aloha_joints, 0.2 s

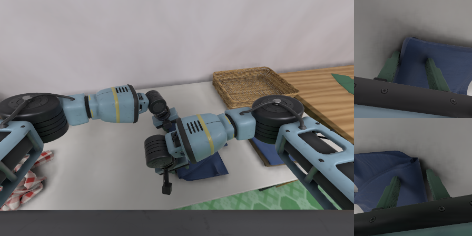R joints 106 3 -107 104 74 -95 91, 360 -11 23, 9 -31 -95, -22 92 -32, 50. L joints 108 18 -104 80 89 -55 -105, 558 21 22, 8 -30 -95, 23 -92 31, 48. Torso joints 403. Base. Head 0 50. Camera 191 1 543, 64 0 -76, 0 -100 0
[1.882, 0.322, -1.807, 1.388, 1.549, -0.956, -1.836, 0.44, 1.850, 0.052, -1.869, 1.815, 1.299, -1.654, 1.587, 0.45, 0.403, 0.000, 0.000, 0.000, -0.001, 0.872]

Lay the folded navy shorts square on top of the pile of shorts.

[1.875, 0.317, -1.805, 1.380, 1.546, -0.941, -1.840, 0.43, 1.849, 0.054, -1.881, 1.810, 1.296, -1.661, 1.584, 0.44, 0.402, 0.000, 0.000, 0.000, -0.002, 0.872]
